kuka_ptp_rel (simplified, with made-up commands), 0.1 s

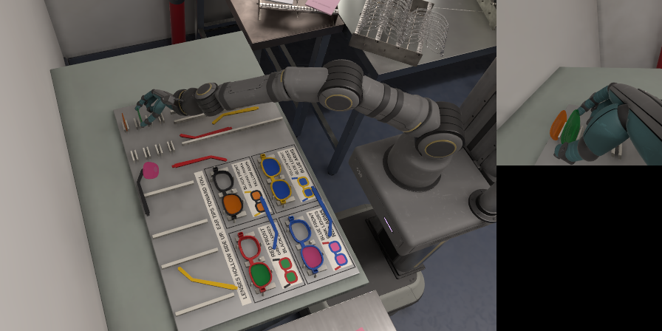R joints 27 62 -7 62 103 -5 -22, 664 -363 71, 79 7 -61, 0 -99 -11, 32, tips 13 8 105, 13 69 106, 5 37 62. Torso joints 569. Base. Camera 755 419 1088, -25 -46 -85, -93 35 9

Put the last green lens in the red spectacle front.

PTP_REL {A1 -0.63, A2 -3.81, A3 2.42, A4 4.51, A5 1.30, A6 -3.86, A7 -3.09}
GRIP(31.0)
